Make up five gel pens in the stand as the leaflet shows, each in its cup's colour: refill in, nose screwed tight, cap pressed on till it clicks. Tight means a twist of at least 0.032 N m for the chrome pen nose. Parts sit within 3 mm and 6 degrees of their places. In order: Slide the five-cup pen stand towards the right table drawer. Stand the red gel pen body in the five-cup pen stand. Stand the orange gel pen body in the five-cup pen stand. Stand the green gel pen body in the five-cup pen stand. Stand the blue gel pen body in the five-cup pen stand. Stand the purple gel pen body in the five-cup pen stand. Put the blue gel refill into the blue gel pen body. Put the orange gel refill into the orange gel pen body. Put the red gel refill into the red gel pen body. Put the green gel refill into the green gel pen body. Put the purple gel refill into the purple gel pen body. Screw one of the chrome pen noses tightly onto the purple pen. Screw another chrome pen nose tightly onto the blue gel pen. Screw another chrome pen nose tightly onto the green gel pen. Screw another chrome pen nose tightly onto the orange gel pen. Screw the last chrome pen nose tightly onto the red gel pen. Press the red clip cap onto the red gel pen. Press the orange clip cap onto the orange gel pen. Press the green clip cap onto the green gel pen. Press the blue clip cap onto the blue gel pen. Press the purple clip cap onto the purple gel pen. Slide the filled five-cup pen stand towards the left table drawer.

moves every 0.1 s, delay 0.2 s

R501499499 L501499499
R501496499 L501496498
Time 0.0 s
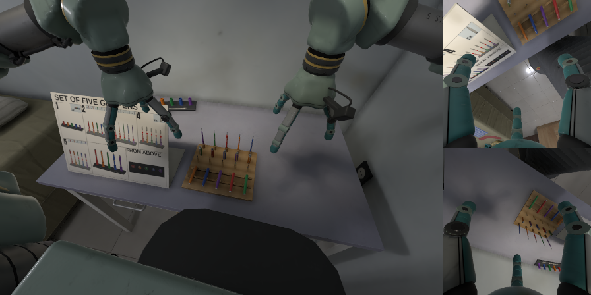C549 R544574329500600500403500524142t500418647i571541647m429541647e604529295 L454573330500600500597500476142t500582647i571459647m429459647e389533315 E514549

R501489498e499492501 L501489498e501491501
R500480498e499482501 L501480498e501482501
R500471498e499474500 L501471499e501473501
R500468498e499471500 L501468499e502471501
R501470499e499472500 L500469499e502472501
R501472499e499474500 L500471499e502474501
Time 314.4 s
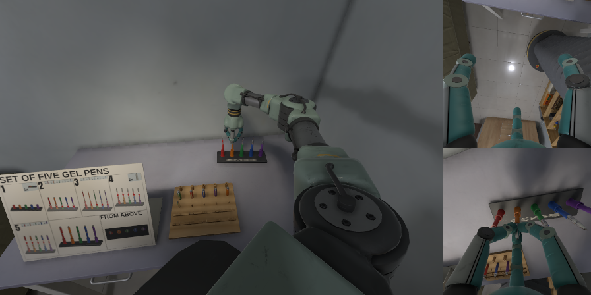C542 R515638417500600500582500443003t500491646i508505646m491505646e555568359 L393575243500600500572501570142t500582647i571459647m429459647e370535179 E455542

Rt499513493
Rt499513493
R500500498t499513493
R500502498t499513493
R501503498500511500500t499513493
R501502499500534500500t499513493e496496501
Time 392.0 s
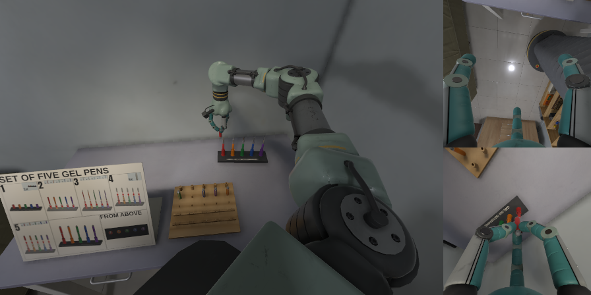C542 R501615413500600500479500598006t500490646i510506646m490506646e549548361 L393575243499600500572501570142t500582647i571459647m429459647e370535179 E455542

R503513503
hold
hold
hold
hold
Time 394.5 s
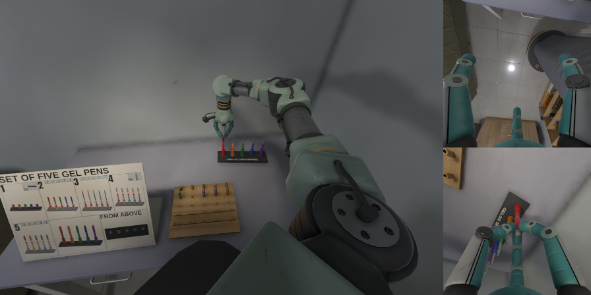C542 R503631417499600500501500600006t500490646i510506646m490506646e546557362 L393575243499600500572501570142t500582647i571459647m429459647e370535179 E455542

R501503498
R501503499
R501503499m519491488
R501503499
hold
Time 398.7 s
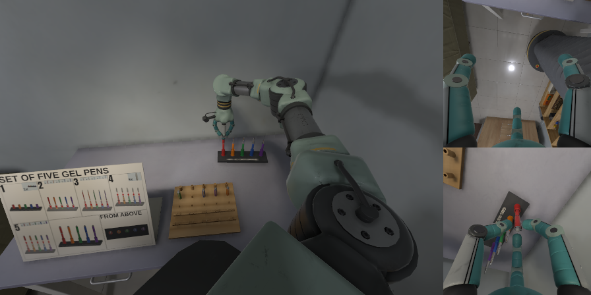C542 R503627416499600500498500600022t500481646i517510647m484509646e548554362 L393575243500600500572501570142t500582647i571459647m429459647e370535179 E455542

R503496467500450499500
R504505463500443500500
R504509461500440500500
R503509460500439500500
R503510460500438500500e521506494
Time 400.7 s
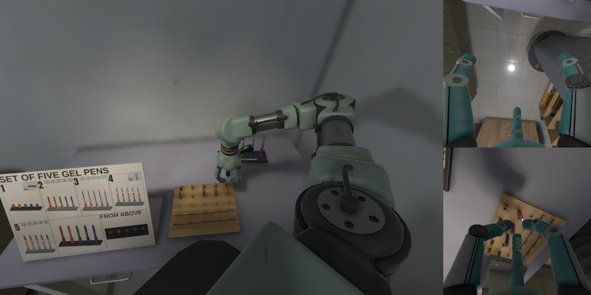C542 R507639357500600500505500400022t500481646i517509647m484509646e576563353 L393575243500600500572501570142t500582647i571459647m429459647e370535180 E455542

hold
hold
hold
hold
hold
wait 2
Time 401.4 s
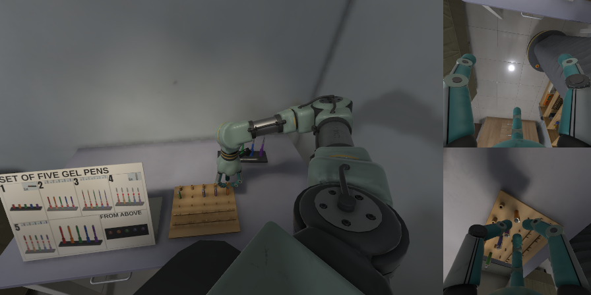C542 R507642357500600499509499400022t500481646i517509647m484509646e575564353 L393575243500600500572501570142t500582647i571459647m429459647e370535179 E455542

R501499500
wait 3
R500505499501501500500e496499502
R500511499
R499518499
R500522499
R500521499
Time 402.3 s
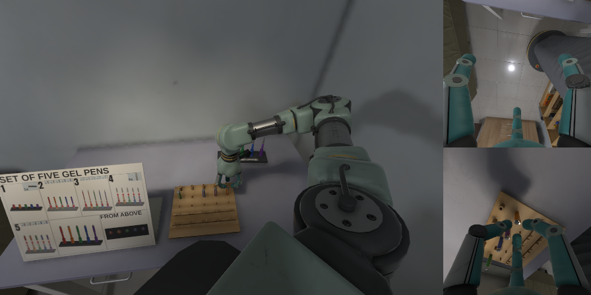C542 R507646357500600500508500400022t500481646i517509647m484509646e574565353 L393575243500600500572501570142t500582647i571459647m429459647e370535179 E455542

R501517499
R501510499
hold
hold
hold
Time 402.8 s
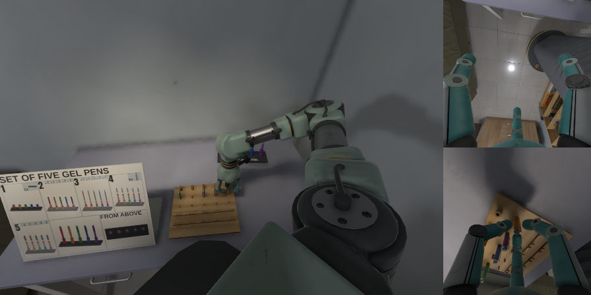C542 R507653357500600500508500400022t500481646i517509647m484509646e573567354 L393575243500600500572501570142t500582647i571459647m429459647e370535179 E455542

hold
Rt500505500i496498500m504498500
hold
Rt500505500i496498500
Rt500505500i495497500m504498500
Rt500505500m504498500
Rt500505500i495497500m504498500
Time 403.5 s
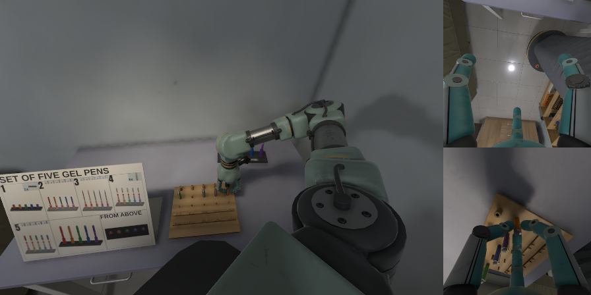C542 R507653357500600500508500400013t500487646i513508647m487507646e573567354 L393575243500600500572501570142t500582647i571459647m429459647e370535179 E455542

Rt500503499i496498498m504498498
R500499499t500508495i489494493m511493493
Rt500513492i482490488m517489488
Rt500514491i481489487m519489487
hold
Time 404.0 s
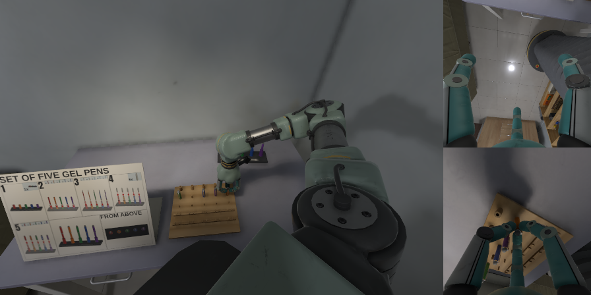C542 R507652357500600500508500400007t500490647i510506647m489506647e573567354 L393575243500600500572501570142t500582647i571459647m429459647e370535179 E455542

hold
Rt500513493
Ri482491488m518489488
R500493499
R500484499
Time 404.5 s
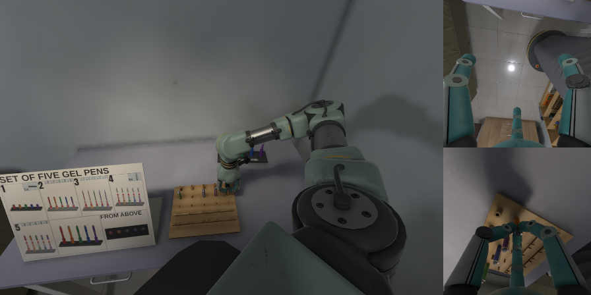C542 R507653357500600500508500400006t500490646i510505646m490506646e573568354 L393575243500600500572501570142t500582647i571459647m429459647e370535179 E455542

R501474502500504500500
R502467507500511500500
R503467515500525500500
R504471524500540500500
R505476532500552500500
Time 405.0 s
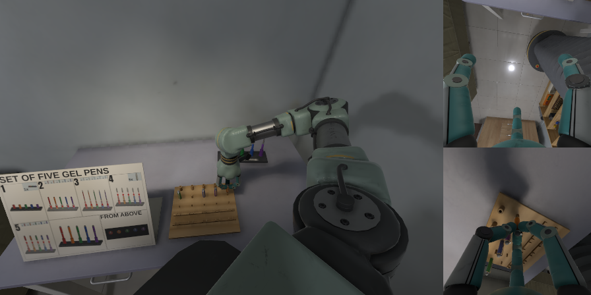C542 R507644358500600500501500400006t500490646i510505646m489506646e575564353 L393575243500600500572501570142t500582647i571459647m429459647e370535179 E455542

R505478536500558500500
R506479538500561500500
R506480537500561500500
R506480537500561500500
R505480537501561500500
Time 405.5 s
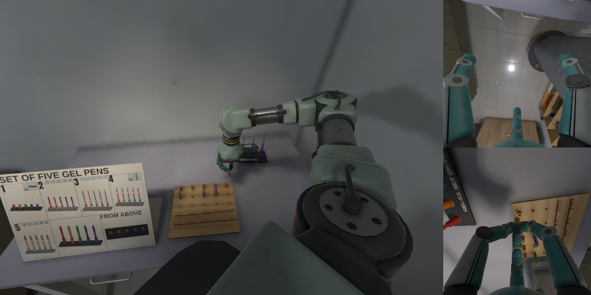C542 R509635372500600500431500427006t500490646i510505646m489506646e576560353 L393575243500600500572501570142t500582647i571459647m429459647e370535179 E455542

R505479538501561500500e491490505
R505479538501561500500e488490506
R506479538500561500500e486489507
R506479539500561500500
R506478539501561501500
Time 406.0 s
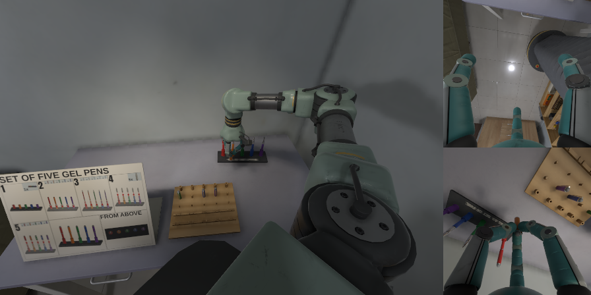C542 R512627388500600500400500507006t500490646i510505646m489506646e572556355 L393575243499600500572501570142t500582647i571459647m429459647e370535179 E455542

R506478539501561500500
R505478539501561500500i482492489
R506478539500561500500
R505481537501558500500
R505485533501552500500
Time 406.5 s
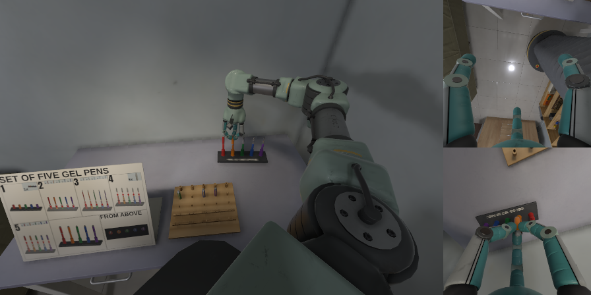C542 R514618405500600500443500582006t500490646i510506646m489506646e565552358 L393575243499600500572501570142t500582647i571459647m429459647e370535179 E455542

R503495524501539500500
R503507514501523500500
R502513505
R501510501m519490487
R500504499
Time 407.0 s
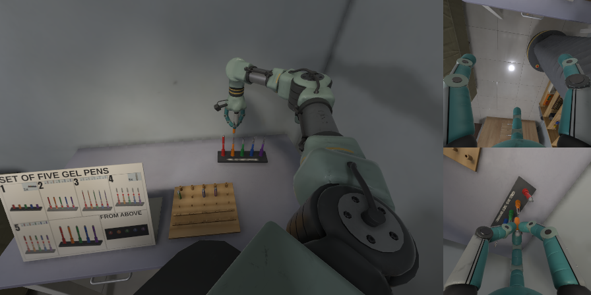C542 R516616417500600500500500600006t500490646i509506646m489506646e558552360 L393575243499600500572501570142t500582647i571459647m429459647e370535179 E455542

hold
R500499498500500500500
hold
hold
hold
hold
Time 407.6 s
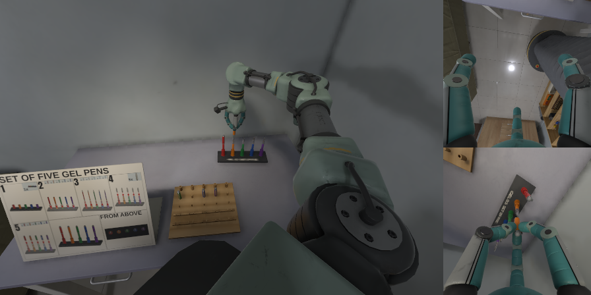C542 R516619417500600500501500600006t500490646i509506646m489506646e558552360 L393575243499600500572501570142t500582647i571459647m429459647e370535179 E455542

hold
R500498498
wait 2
R499504497500500501500
R498510497500500502500
R499516497
R499518498e496506501
R500519498e495505501
R500520498
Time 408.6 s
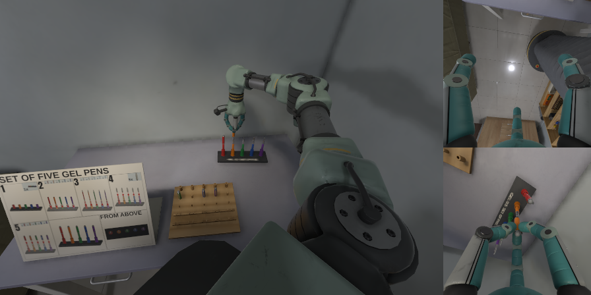C542 R515623417499600500501500600006t500490646i509506646m489506646e558554360 L393575243499600500572501570142t500582647i571459647m429459647e370535179 E455542

R502524499m517492490
R504526500m514494493
R502518501i480488487m512495494
R502510500
R501504499t500513493i483485488m510496495
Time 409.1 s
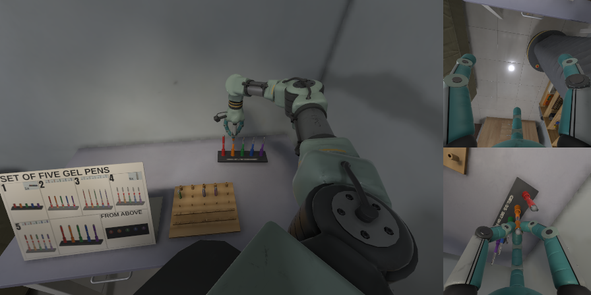C542 R515630417499600500501500600005t500490646i510509647m493504643e557557360 L393575243500600500572500570142t500582647i571459647m429459647e370535180 E455542

R500501498t500510495i487486491m507498497
R500501498
R500502498
Ri486486490
hold
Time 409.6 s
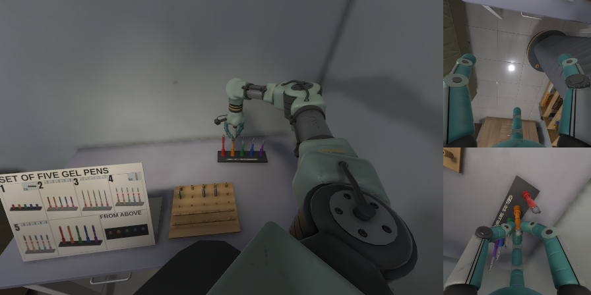C542 R515633417499600500501500600006t500489646i511508647m492505644e556558360 L393575243499600500572501570142t500582647i571459647m429459647e370535179 E455542

hold
Rt500512494i485485489m509498496
Rt500513493i483484487m510497495
hold
Rt500514492i482483486m511496494
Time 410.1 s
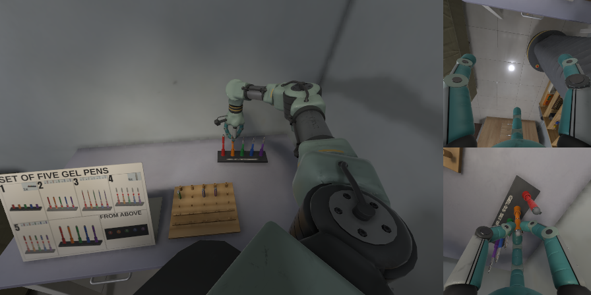C542 R515634416499600500501500600006t500489646i511507647m493505644e556558360 L393575243499600500572501570142t500582647i571459647m429459647e370535179 E455542

R500500499
hold
Rt500515492
Rm511495495
Rt501515492
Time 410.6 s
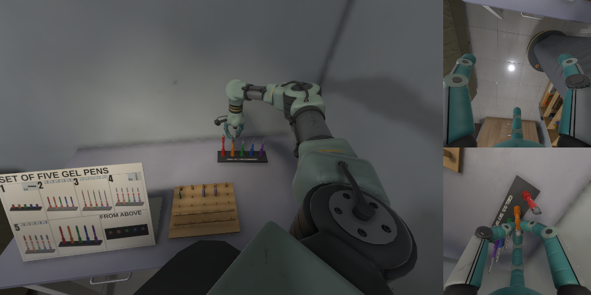C542 R515634417499600500501500600006t500489646i512507647m493505644e556558360 L393575243499600500572501570142t500582647i571459647m429459647e370535179 E455542

Rt501515492i482482485m510495495
hold
R499500498
hold
R499501498
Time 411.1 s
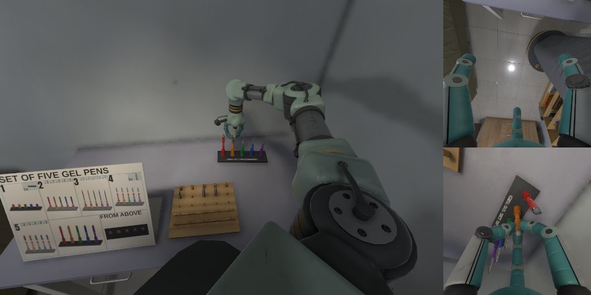C542 R515634417499600500501500600006t500489646i512506647m493505645e556558360 L393575243499600500572501570142t500582647i571459647m429459647e370535179 E455542

R500502498
Rt501515491i480484485m509496495
hold
Rt501515491m508495495
Rt501515492m508495496
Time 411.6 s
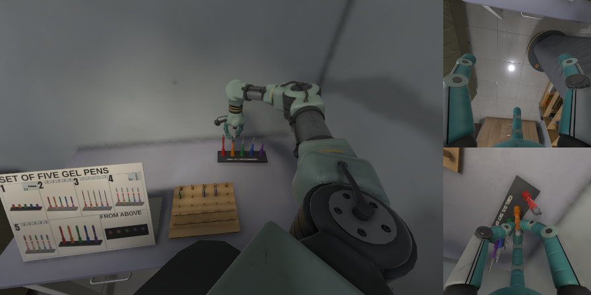C542 R515634417498600501501499600006t500489646i513505647m493505645e556558360 L393575243499600500572501570142t500582647i571459647m429459647e370535179 E455542

Rt501515492
Rt502515491
R500502499t502515491m508495496
R500503499t502515491i480484484
Rt502515491m507495496
Rt502515492
R500502498t502515492
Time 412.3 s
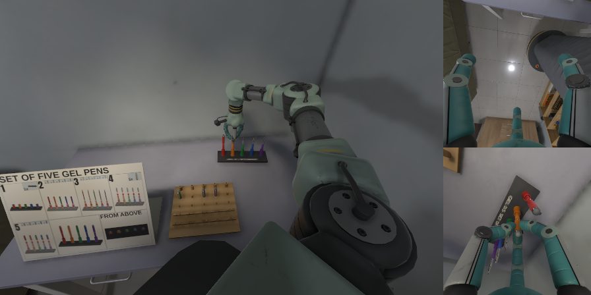C542 R515634417498600501501499600006t500489646i512505646m493505645e556558360 L393575243500600500572501570142t500582647i571459647m429459647e370535180 E455542

Rt502515492m507496497
Rt502515492
Rt502515492
Rt502515492i480484485
R500504499t502515492
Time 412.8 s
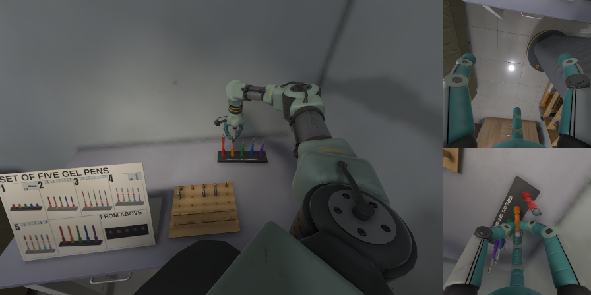C542 R515634417498600501501499600006t500489646i512506646m492505645e556558360 L393575243500600500572501570142t500582647i571459647m429459647e370535180 E455542

Rt502515492
Rt502515492
Rt502515492
Rt502515492
Rt502515492
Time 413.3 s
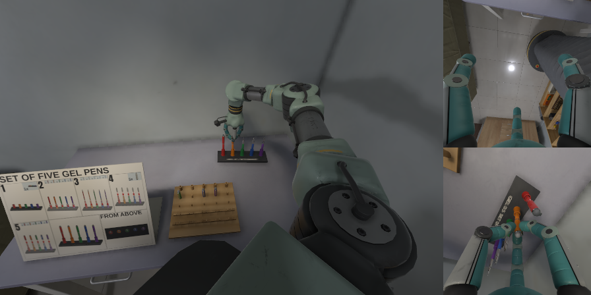C542 R515635417498600501501499600006t500489646i511506646m492505646e556559360 L393575243500600500572500570142t500582647i571459647m429459647e370535180 E455542

Rt502515492
R500499499t502515492
Rt502515492
Rt502515492
Rt502515492
R500498499t502515492
Rt502515492
Rt502515492
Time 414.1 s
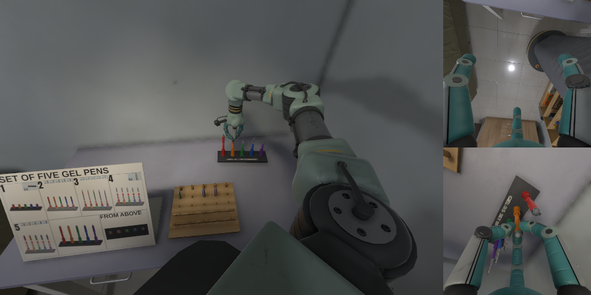C542 R515634417499600500501500600006t500489646i511506646m491505646e556558360 L393575243500600500572501570142t500582647i571459647m429459647e370535179 E455542

R500499498t502515492
R500498499t502515492
Rt502515492
Rt502515492
Rt502515492
Rt502514493i482486487m507496496
Rt501506497i492493495m503498498
Rt500499500i501500500m499500500
R500499498t500498500i502501500m499501500
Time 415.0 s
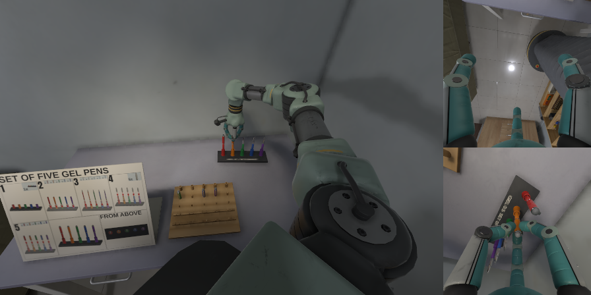C542 R515634417499600500501500600007t500489646i511506646m491505646e556558360 L393575243499600500572501570142t500582647i571459647m429459647e370535179 E455542

Rt500497500i502501500m497502500
Rt500497500i503501500m497502500
Rt500495500i504502500m494503500
Ri503502500
hold
